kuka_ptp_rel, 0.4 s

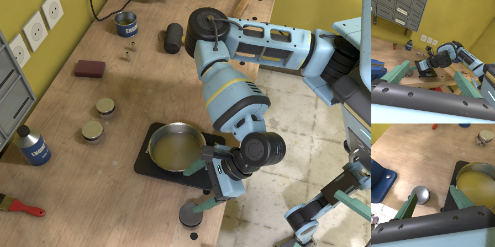R joints 130 40 -103 129 -125 96 101, 508 -195 960, 61 -26 -75, -25 -96 13, 81. L joints 66 30 -20 141 -103 58 15, 392 36 1133, 27 -96 -7, -94 -28 21, 110. Torso joints 386. Camera 704 128 1741, -28 -52 -81, -88 48 -1

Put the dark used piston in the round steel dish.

R: PTP_REL {A1 -3.89, A2 -4.73, A3 1.69, A4 -3.35, A5 -2.48, A6 -0.66, A7 7.80}
R: GRIP(93.8)
L: PTP_REL {A1 -0.15, A2 0.07, A3 0.07, A4 0.00, A5 0.08, A6 -0.06, A7 -0.12}
